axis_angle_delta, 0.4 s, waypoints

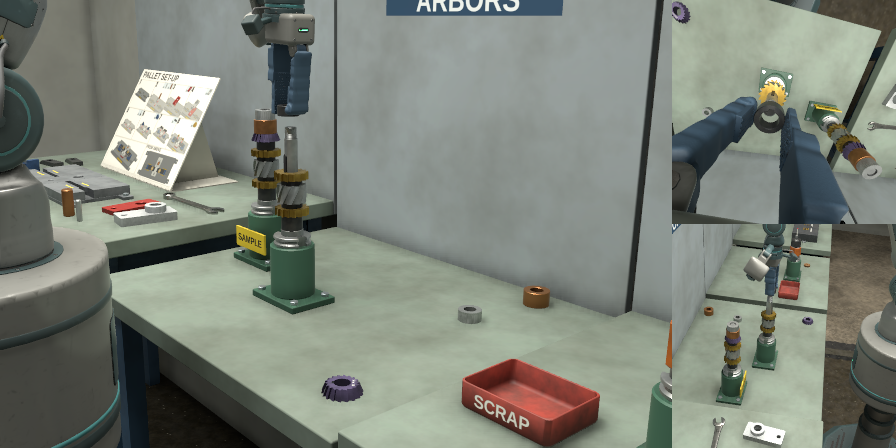R 503 160 329, -2 3 -100, -9 100 4, 34. Base. Camera -21 -1020 473, 45 85 -26, 88 -47 0

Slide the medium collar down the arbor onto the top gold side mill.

position: 0.3 -0.2 -0.5; rotation: 0.03 -0.29 0.96 1.9; gripper: 0.0
base: 0.0 -0.1 0.0
